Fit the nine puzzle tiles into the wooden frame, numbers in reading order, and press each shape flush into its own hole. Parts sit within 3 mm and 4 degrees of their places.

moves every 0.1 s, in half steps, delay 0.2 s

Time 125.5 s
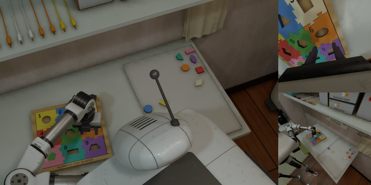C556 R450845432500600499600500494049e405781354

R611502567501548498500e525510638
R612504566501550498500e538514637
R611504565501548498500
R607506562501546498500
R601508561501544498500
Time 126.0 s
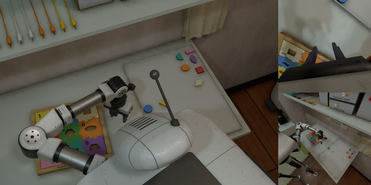C556 R480846450499600499587500450049e411782392

R588512552500538500500
R571514541500530500500
R550516530501522498500
R532518521501516498500
R515512510
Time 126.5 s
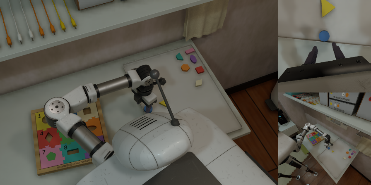C556 R505848464499600499563500422049e427784420

hold
hold
hold
hold
R500512500
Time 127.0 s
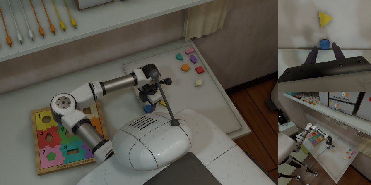C556 R509851467500600499557500418049e430785424

R502522501
R502526501
R500524500
R500518500
R499512502
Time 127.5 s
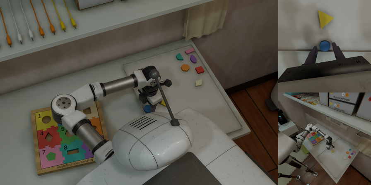C556 R509854467500600499557500418049e431787424

hold
hold
hold
R501500498500500500497
hold
R500500500
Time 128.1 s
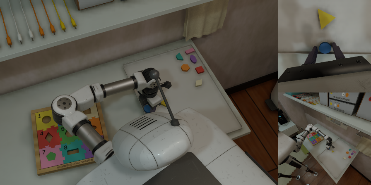C556 R509857467500600500557500418049e431788424

hold
R500500500500500500497
hold
R500500500500500500497
hold
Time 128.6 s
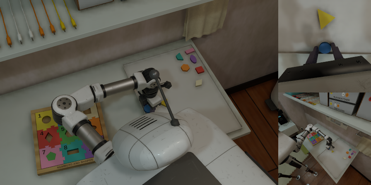C556 R509857467500600500557500418043e431788424

R500500500500500500497
hold
hold
hold
hold
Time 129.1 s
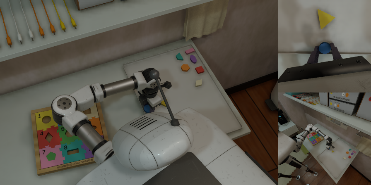C556 R509857467500600500557500418037e431788424

R500500500500500500497
R500500500500500500496
hold
R500500500500500500490
hold
R500500500500500500503
hold
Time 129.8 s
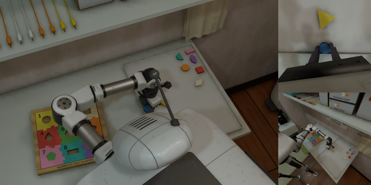C556 R509857467500600500557500418030e431788424

hold
hold
hold
hold
hold
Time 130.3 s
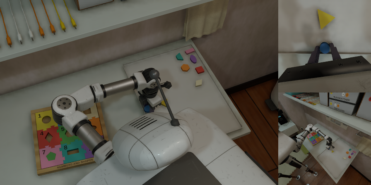C556 R509857467500600500557500418035e431788424

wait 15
R500482500
R496462500
R474450495
R449450491500498500500
R418460487
R393472485500498500500
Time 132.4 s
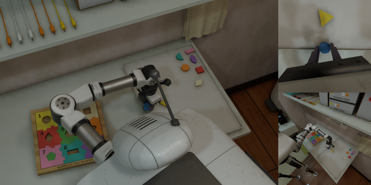C556 R506849466500600500557500418035e427783419

R378482483500496500500
R374488481
R372492481499496502500
R372496481499496502500
R370498480500496500500e469510408
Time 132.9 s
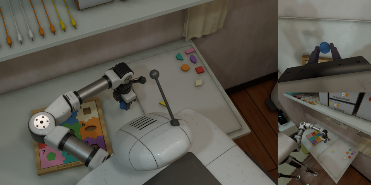C556 R479843462500600500559500419035e414781400

R372500481500496500500e474514412
R372502481499496502500e482510424
R372502481499496502500
R372502481
R372504481500496500500
